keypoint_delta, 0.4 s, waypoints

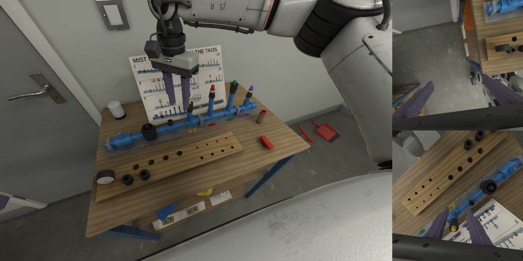R -60 284 377, 0 100 1, -88 0 48, 46. L -444 277 39, 0 100 0, 95 0 31, 128. Base. Head -18 49. Camera 467, 0 75 66, 100 0 0

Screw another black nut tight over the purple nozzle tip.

R462526436507499545494500454 L500500500
